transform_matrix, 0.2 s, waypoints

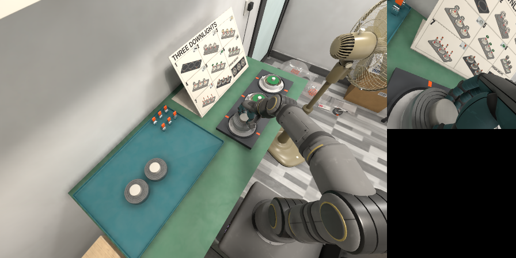R 337 -249 76, 1 1 -100, 86 -51 0, 31, tips 13 17 104, 20 61 105, 4 60 104. Base. Camera 234 185 688, 34 -38 -86, -80 -60 -5
matrix: 0.508 0.861 0.006 0.337 0.861 -0.508 0.006 -0.249 0.008 0.002 -1.000 0.076; gripper: 0.031; thumb: 0.013 0.017 0.104; index: 0.020 0.061 0.105; middle: 0.004 0.060 0.104
base: 0.000 0.000 0.000

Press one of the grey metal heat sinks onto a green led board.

matrix: 0.507 0.862 0.000 0.337 0.862 -0.507 0.011 -0.249 0.010 -0.006 -1.000 0.065; gripper: 0.016; thumb: 0.017 0.054 0.089; index: 0.018 0.040 0.098; middle: 0.004 0.043 0.098
